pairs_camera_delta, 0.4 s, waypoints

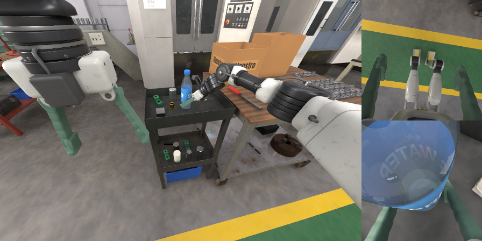R 36 -117 803, -57 31 76, 55 -55 63, 64. L -146 43 252, 0 76 65, 98 -13 15, 124. Camera 1327, 0 -76 -65

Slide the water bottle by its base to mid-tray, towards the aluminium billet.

R: position x=+0 y=+0 z=-1 rotation rx=+0.1 ry=-0.1 rz=+0.0 grip=+26 | L: position x=+0 y=+0 z=-1
